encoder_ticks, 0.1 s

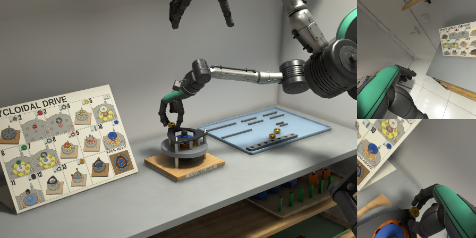R joints 41 39 -31 82 18 -80 57, 598 -370 930, 0 -1 -100, 78 -63 1, 30, tips 14 25 124, 24 69 125, 6 69 125, -10 40 63, -22 40 56. L joints 98 27 -38 79 52 -115 30, 540 187 1366, 0 0 -100, -100 0 0, 96, tips 15 12 123, 21 -106 124, 4 -106 125, -13 -107 122, -28 -104 102. Torso joints 328. Base. Camera 624 1385 1572, -3 -94 -34, -100 3 0
2517,2493,1694,2979,2249,1136,2696,30,14,25,124,24,69,125,6,69,125,-10,40,63,-22,40,56,3163,2353,1612,2950,2637,738,2392,96,15,12,123,21,-106,124,4,-106,125,-13,-107,122,-28,-104,102,328,0,0,2048

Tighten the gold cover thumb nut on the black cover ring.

2505,2507,1702,2990,2274,1164,2663,29,14,24,124,24,69,125,7,69,125,-10,40,64,-21,39,59,3162,2354,1612,2949,2637,739,2391,96,15,12,123,21,-106,124,4,-106,125,-13,-107,122,-28,-104,102,328,0,0,2048
